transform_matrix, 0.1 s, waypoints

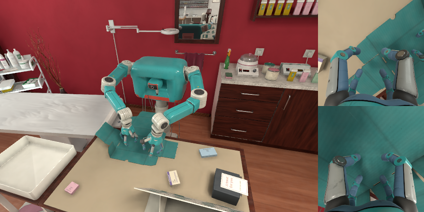R 541 -40 36, -2 -1 -100, 7 -100 1, 66, tips 0 -40 123, 39 0 123, 0 40 123, -39 0 123. L 620 148 87, 11 -25 -96, 21 -94 27, 66, tips 0 39 123, 40 0 123, 0 -40 123, -40 0 123. Base. Camera 1202 424 817, -78 -29 -56, -32 94 -4
right matrix: 0.998 0.066 -0.015 0.541 0.066 -0.998 -0.007 -0.040 -0.015 0.006 -1.000 0.036; gripper: 0.066; thumb: 0.000 -0.040 0.123; index: 0.039 0.000 0.123; middle: 0.000 0.040 0.123; ring: -0.039 0.000 0.123
left matrix: 0.972 0.209 0.110 0.620 0.231 -0.940 -0.253 0.148 0.051 0.271 -0.961 0.087; gripper: 0.066; thumb: 0.000 0.039 0.123; index: 0.040 0.000 0.123; middle: 0.000 -0.040 0.123; ring: -0.040 0.000 0.123
base: 0.000 0.000 0.000

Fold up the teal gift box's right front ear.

right matrix: 0.998 0.068 -0.011 0.541 0.068 -0.998 -0.004 -0.041 -0.011 0.003 -1.000 0.019; gripper: 0.067; ring: -0.039 0.000 0.122
left matrix: 0.971 0.210 0.113 0.624 0.233 -0.937 -0.259 0.160 0.051 0.278 -0.959 0.069; thumb: 0.000 0.040 0.123; ring: -0.039 0.000 0.124
